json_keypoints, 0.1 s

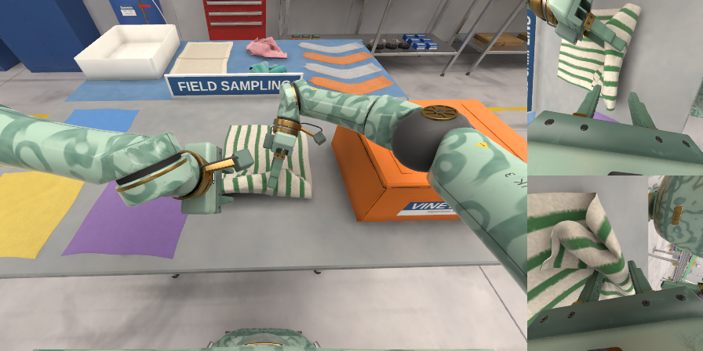R 477 -21 47, -66 26 -71, -73 1 68, 45. L 413 76 120, 49 -24 -84, -87 -1 -50, 49. Base. Head 0 52. Camera 160 0 470, 62 0 -78, 0 -100 0
{"right": {"points": [556.3, -52.0, 132.1, 501.4, -21.4, 24.8, 453.6, -20.9, 69.4]}, "left": {"points": [354.9, 105.1, 220.2, 383.5, 75.3, 102.3, 443.4, 76.1, 137.0]}, "base": [0.0, 0.0, 0.000], "head": [0.000, 0.900]}

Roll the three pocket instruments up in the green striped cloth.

{"right": {"points": [557.5, -51.2, 122.8, 500.0, -21.7, 16.6, 453.4, -21.4, 61.7]}, "left": {"points": [355.0, 105.1, 220.1, 383.6, 75.3, 102.2, 443.5, 76.2, 136.8]}}
